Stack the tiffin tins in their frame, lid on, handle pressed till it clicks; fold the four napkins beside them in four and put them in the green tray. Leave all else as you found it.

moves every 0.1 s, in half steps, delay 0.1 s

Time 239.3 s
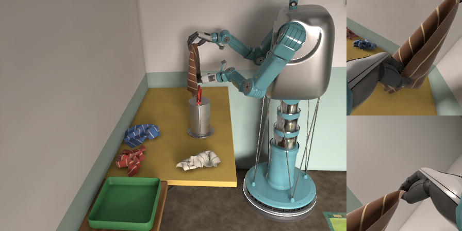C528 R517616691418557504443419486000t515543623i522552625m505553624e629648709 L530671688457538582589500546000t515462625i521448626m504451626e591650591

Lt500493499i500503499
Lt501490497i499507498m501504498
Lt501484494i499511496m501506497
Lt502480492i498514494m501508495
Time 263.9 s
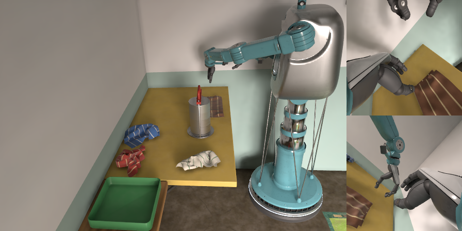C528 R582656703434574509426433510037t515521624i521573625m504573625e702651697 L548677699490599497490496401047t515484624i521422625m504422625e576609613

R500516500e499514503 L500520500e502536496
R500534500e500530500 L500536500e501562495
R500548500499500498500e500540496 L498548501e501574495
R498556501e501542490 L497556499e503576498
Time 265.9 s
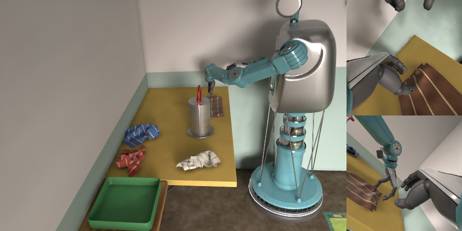C528 R582676703434574509426433510037t515521624i521573625m504573625e702669695 L548702699492600499490498401047t515484624i521422625m504422625e578642613

L500518500e504496507
L500516500e501496506
L500512500e500496504
L500506500t500498500i500502500m500503500e499496503
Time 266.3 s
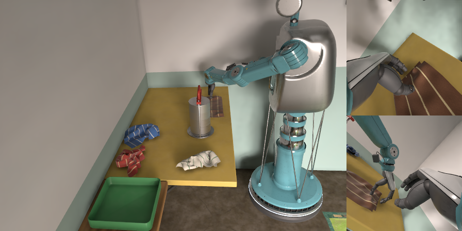C528 R582676703434574509426433510037t515521624i521573625m504573625e702669694 L549706699492600499490498401047t515484624i521422625m504422625e578641615

L501504497t501496500i500503500m500501500e496500498
L499502494t500498500i500502500m500502500e492502491
L498500492t500499500e491502489
L499500491t500495499i500504499m500503499e491502489
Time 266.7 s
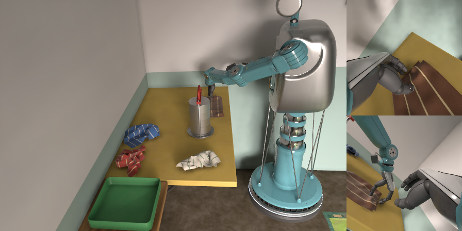C528 R582676703434574509426433510037t515521624i521573625m504573625e702669694 L548707699492600499490498401042t515481624i521424625m504423625e578641614

L500500493t501490498i500507499m500504499e491500489
L500502493e489500490
L499500494t501488498i500508499m500505499e489500490
L499500494t500489498i500508499m500505499e489500490
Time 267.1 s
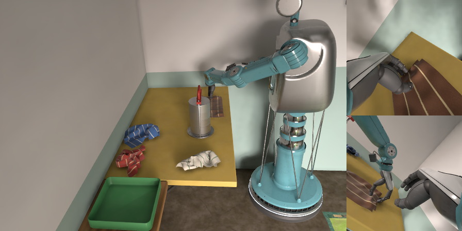C528 R582676703434574509426433510037t515521624i521573625m504573625e702669694 L548707697492600499490498401030t516474623i521430625m504427624e576641611

L498500492m500505500e491498489
L500500493t500494499i499505499m500505500e492498491
L500500493t500495499i499505499m500505500e492498491
L500500493t500496499e490498492
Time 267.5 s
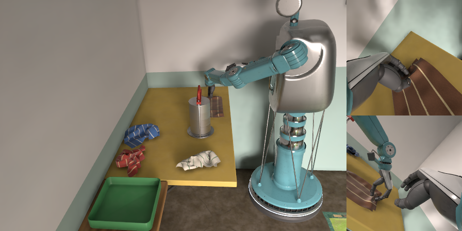C528 R582676703434574509426433510037t515521624i521573625m504573625e702669695 L548707696492600499490498401013t516464621i521437624m504433624e574640609

L498500492t500496499i500504499m500504499e490496492
L499500494t500496500i500503500e490496492
L500500493i500503500m500503500
L500500493t500497500
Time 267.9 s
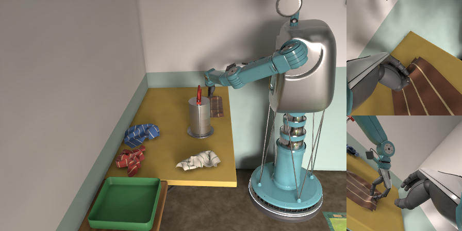C528 R582676703434574509426433510037t515521624i521573625m504573625e702669695 L548707694492600499490499401004t516459620i520442623m504438623e572640607

L500500496t500496499i500504499m500503500
Lm500503500
Lt500496499i500505499
Lm500502500
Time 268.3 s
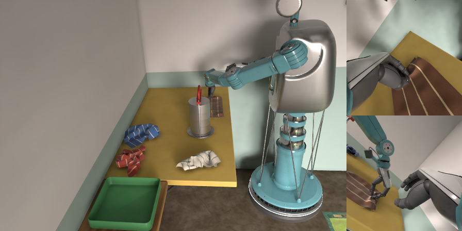C528 R582676703434574509426433510037t515521624i521573625m504573625e702669695 L548707694492600499490499401001t516458621i520443623m504441623e571640606

Lt500495499i500506499m500502500
Lm500503499
Lt500494498i500506498
Lt500493498i500507498
Lm500502500
L500502500
L500498507t501498499i500503499m500499501
L502494515t500505501i500498500m500496501
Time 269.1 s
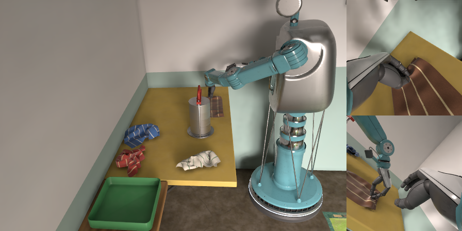C528 R582676703434574509426433510037t515521624i521573625m504573625e702669695 L548707694492600499490499401000t516458622i521444624m504444623e571640606

L502492520t500515502i500489501m500489501
L501490521t499511502i500494501m500495501
L502492520t499512502i500491501m500493501
L502498515t500512501i500490501m500491501
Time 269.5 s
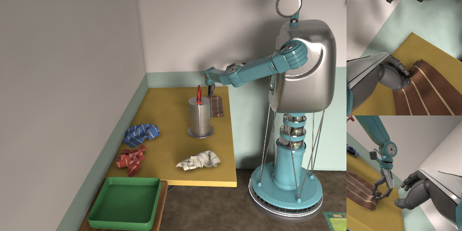C528 R582676703434574509426433510037t515521624i521573625m504573625e702669695 L548705697492600499490498401016t515468624i521437625m504436625e573638610

L501506509t500515500i500485500m500485500
L500510504t500513500i500487500m500487500
L500514500
L500514500i500497500
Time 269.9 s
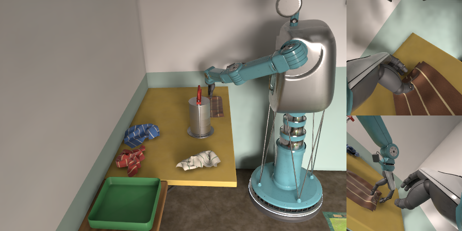C528 R582676703434574509426433510037t515521624i521573625m504573625e702669694 L548706699492600499490498401043t515482624i521424625m504424625e575638614

L501510502
hold
Li500498500
Li500497500
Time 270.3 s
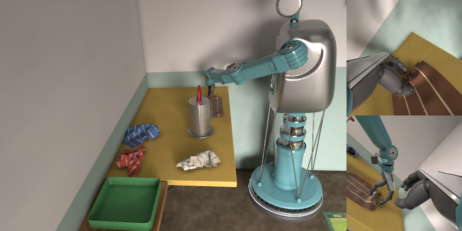C528 R582676703434574509426433510037t515521624i521573625m504573625e702669694 L549707700492600500490499401049t515486624i521423625m504421625e576638615

Lt500497500i500500501m500503500
L500506496t501495500i500502501m500501500
L498506492t501490499i500505500m500503500
L498508489t501485498i500509499m500504499
L498508489497500499500t501486497i500511498m500506499
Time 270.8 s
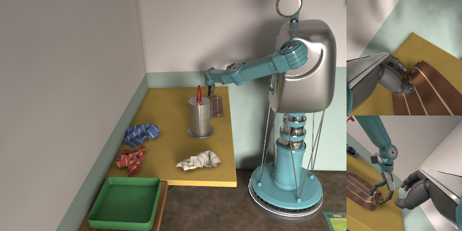C528 R582676703434574509426433510037t515521624i521573625m504573625e702669695 L548707699492600500490499401041t516480624i521424625m504423625e576638614

L498506489t501487497i500512498m501506499
L498506489t500492499m500505500
L499506491t500491498i500508498m500506499
L499504491t500493498i500507499m500506499
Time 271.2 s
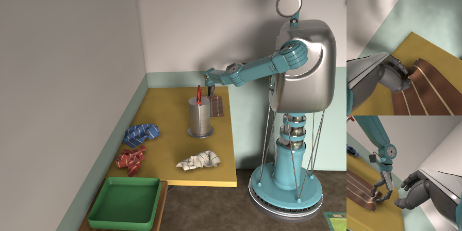C528 R582676703434574509426433510037t515521624i521573625m504573625e702669695 L548708698493600500490499401018t516465622i521436623m504430624e575639612

L499504491t500493498i500507499m500505499e490498487
L499502491t500495499m500504500e490496487
L499502491t500496500i500504500m500504500
L499502491t500496500i500504500
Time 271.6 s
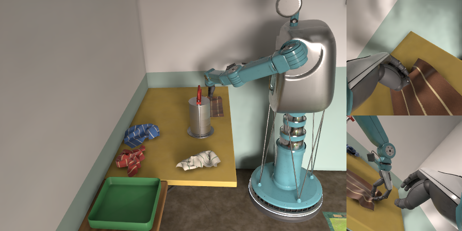C528 R582676703434574509426433510037t515521624i521573625m504573625e702669695 L548708696493600499490499401004t516458620i521442623m504436623e573639610

L500504493t500496499i500505499m500504500
L498504492t501494499i500506499m500504500
L497504490t501494498i500507498
L498504489m500503499
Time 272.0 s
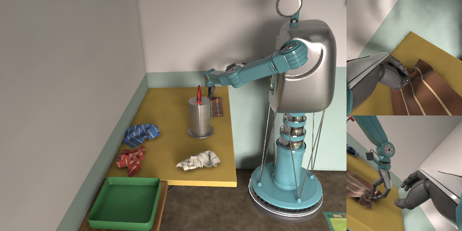C528 R582676703434574509426433510037t515521624i521573625m504573625e702669695 L548708695493600500490499401001t516457621i521443624m504440624e572639608

L499506491t501493497i499508497m500503499
L499506491t501493498
hold
hold
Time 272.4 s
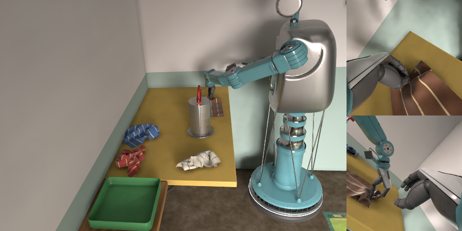C528 R582676703434574509426433510037t515521624i521573625m504573625e702669695 L548708694493600500490499401000t515457621i521443624m504442623e571639606

Lt502492498i500509498m500502500
Lt502492497
Li500510497
Lt502491496i499510496m500503499
Li499510496
L500506496
L499500498
L499494498
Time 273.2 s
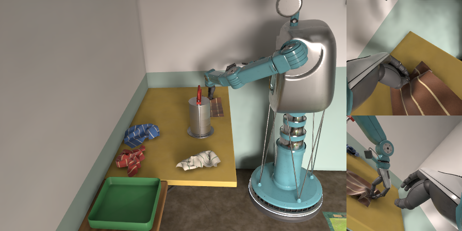C528 R582676703434574509426433510037t515521624i521573625m504573625e702669695 L548708694493600500490499401000t515457621i521443624m504443624e571639606

L500486500
L500480500
L500476500
L500474500
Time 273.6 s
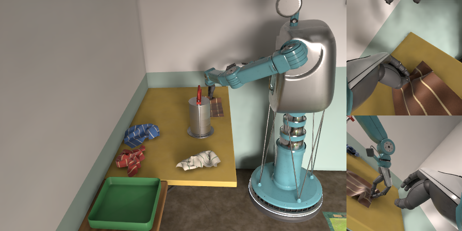C528 R582676703434574509426433510037t515521624i521573625m504573625e702669695 L548705693493600499490498401000t515457622i521444624m504444623e569638605

L501472502
L500474500
L500484500
hold
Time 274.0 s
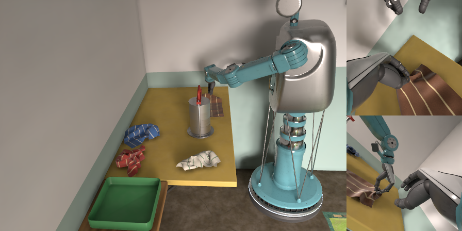C528 R582676703434574509426433510037t515521624i521573625m504573625e702669695 L548699693493600499490498401000t515457622i521444624m504444623e567636603

hold
hold
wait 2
L500504504
L502506511
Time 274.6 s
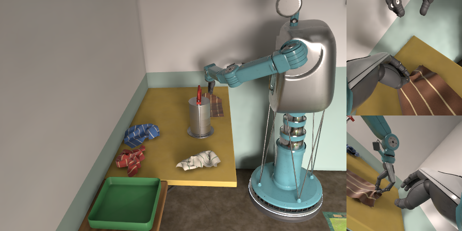C528 R582676703434574509426433510037t515521624i521573625m504573625e702669695 L548699694493600499490498401000t515457622i521444624m504444623e567636603

L501510518
L503514521
L502516520
L503516517
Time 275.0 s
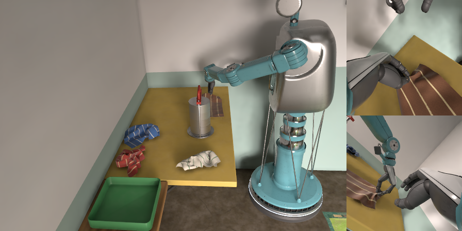C528 R582676703434574509426433510037t515521624i521573625m504573625e702669694 L548701697493600499490498401000t515457622i521444624m504444623e570636608

L502518515
L502520515
L502518511
L501514506
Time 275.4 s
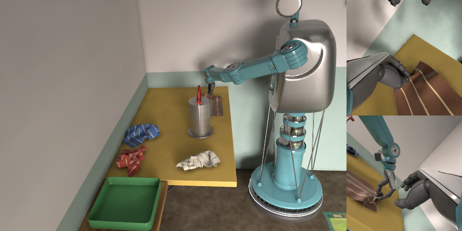C528 R582676703434574509426433510037t515521624i521573625m504573625e702669694 L549705700493600499490498401000t515457622i521444624m504444623e575637614

Lt501495499i500506498m500501500
L500498500t500504501i500499500m500497501
L499490498t500516503i500490501m500490502
L498484497t500511502i500494501m500495501
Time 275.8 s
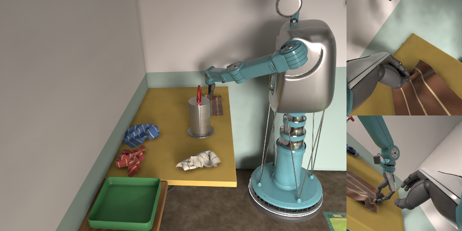C528 R582676703434574509426433510037t515521624i521573625m504573625e702669694 L549706701493600499490498401000t515457622i521444624m504443624e577637616

L498482497t500513502i500490501m500493501
L497482495t500512500i500490500m500491500
L500488496t500516500i500485500m500485500
Lt500513500i500487500m500487500
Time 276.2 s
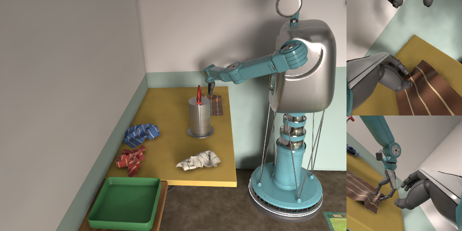C528 R582676703434574509426433510037t515521624i521573625m504573625e702669695 L549703700493600499490498401024t515472624i521434625m504434625e574636613

hold
Lt500504500
hold
hold
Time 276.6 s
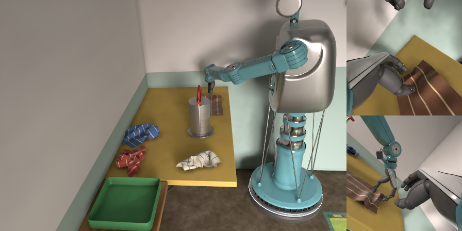C528 R582676703434574509426433510037t515521624i521573625m504573625e702669695 L549702700493600499490498401049t515485624i521421625m504421625e573636613

L499498503
hold
hold
hold
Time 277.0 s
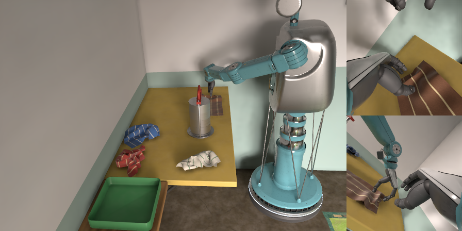C528 R582676703434574509426433510037t515521624i521573625m504573625e702669695 L549702700493600499490498401050t515486624i521421625m504421625e574636613

L498506508505500497500
L499514514507500496500
L501522513505500497500
L500524507
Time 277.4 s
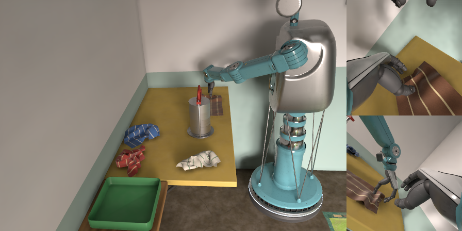C528 R582676703434574509426433510037t515521624i521573625m504573625e702669694 L549704702495600502490502401050t515486624i521421625m504421625e576636615

L499522503
L500518500
L500512500
hold
